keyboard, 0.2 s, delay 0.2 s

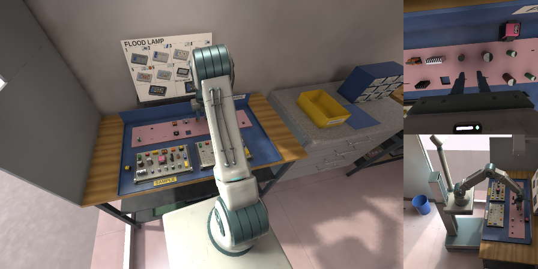R 2 647 652, 0 100 -1, 97 0 23, 28. Base. Head -18 51. Camera 1531, 0 78 63, 100 0 0

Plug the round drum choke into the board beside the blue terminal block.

> a4 f7 w3
